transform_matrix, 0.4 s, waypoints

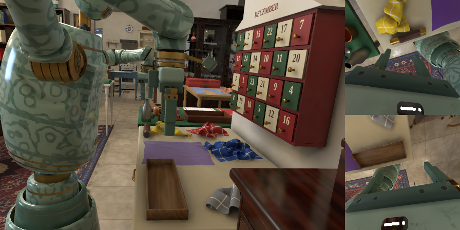R 396 -376 984, 0 1 -100, 0 -100 -1, 110. L 360 338 933, 1 0 -100, -53 -85 -1, 62. Base. Camera 342 -908 1118, 12 97 -21, 99 -11 6
right matrix: 1.000 -0.005 0.003 0.396 -0.005 -1.000 0.008 -0.376 0.003 -0.008 -1.000 0.984; gripper: 0.110
left matrix: 0.847 -0.532 0.007 0.360 -0.532 -0.847 0.002 0.338 0.005 -0.006 -1.000 0.933; gripper: 0.062
base: 0.000 0.000 0.000

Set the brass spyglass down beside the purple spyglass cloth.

right matrix: 1.000 -0.005 0.003 0.396 -0.005 -1.000 0.009 -0.376 0.003 -0.009 -1.000 0.984
left matrix: 0.521 -0.854 0.006 0.363 -0.854 -0.521 -0.003 0.305 0.006 -0.003 -1.000 0.906
